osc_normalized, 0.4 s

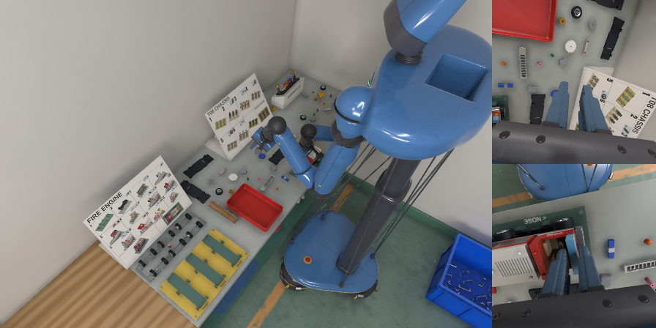R 302 6 100, 0 0 -100, 2 100 0, 17. L 447 216 298, 43 0 -90, 90 0 43, 19. Base. Camera -119 1043 1444, 37 -50 -78, -80 -60 0

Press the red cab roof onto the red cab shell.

[0.000, -0.004, 0.040, 0.000, 0.000, 0.000, 0.64, 0.000, 0.000, 0.000, 0.000, 0.000, 0.000, 0.60, 0.000, 0.000, 0.000]
